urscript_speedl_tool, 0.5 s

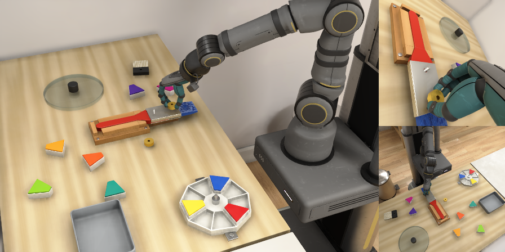R -44 793 1078, 1 100 0, -89 1 46, 17, tips 13 26 104, 18 55 105, 4 56 105. Base. Camera 843, 0 63 78, 100 0 0

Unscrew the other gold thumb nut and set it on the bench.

speedl(in_tool([-0.003, -0.002, 0.001, 0.01, 0.00, -1.26]), a=5)
rq_move(246)
set_thumb([0.000, 0.000, 0.000])
set_index([0.000, 0.000, 0.000])
set_middle([0.000, 0.000, 0.000])
set_base([0.000, 0.000, 0.000])
